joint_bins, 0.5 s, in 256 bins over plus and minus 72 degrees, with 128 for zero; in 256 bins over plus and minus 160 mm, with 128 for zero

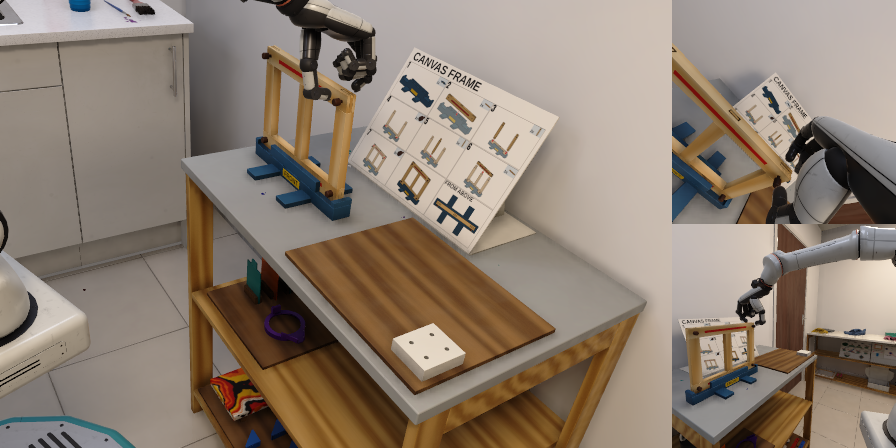R joints 15 5 90 -33 48 -6, 671 -218 251, 3 -28 -96, 95 -28 12, 29, tips 23 32 155, 23 101 156, 9 62 105, -14 57 94, -30 55 84. Torso joints 374. Base. Camera -251 -862 671, 70 48 -52, 61 -79 10

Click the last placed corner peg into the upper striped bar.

129 129 131 129 123 130 54 128 128 128 128 128 128 128 128 128 128 128 128 128 128 128 128 128 128 128
